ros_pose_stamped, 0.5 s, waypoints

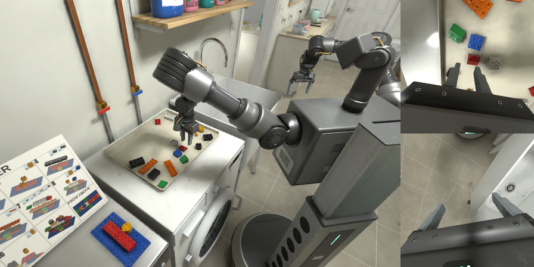R 576 -173 143, 0 0 -100, 0 100 0, 110. L 296 528 66, 0 1 -100, 74 68 0, 33. Base. Camera -460 599 733, 76 -14 -63, -15 -99 3
right_pose: {position: {x: 0.5759, y: -0.1727, z: 0.1426}, orientation: {x: 0.000, y: 1.000, z: -0.001, w: 0.000}}
right_gripper: {position: 0.1100}
left_pose: {position: {x: 0.2963, y: 0.5277, z: 0.0665}, orientation: {x: -0.402, y: -0.916, z: -0.003, w: 0.003}}
left_gripper: {position: 0.0326}
base: {forward: 0.0000, left: 0.0000, turn_left: 0.000}

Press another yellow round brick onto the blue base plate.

right_pose: {position: {x: 0.5759, y: -0.1730, z: 0.1423}, orientation: {x: 0.000, y: 1.000, z: 0.000, w: 0.000}}
left_pose: {position: {x: 0.4266, y: 0.4443, z: 0.0616}, orientation: {x: -0.416, y: -0.909, z: -0.001, w: 0.001}}
base: {forward: -0.0001, left: 0.0000, turn_left: 0.000}
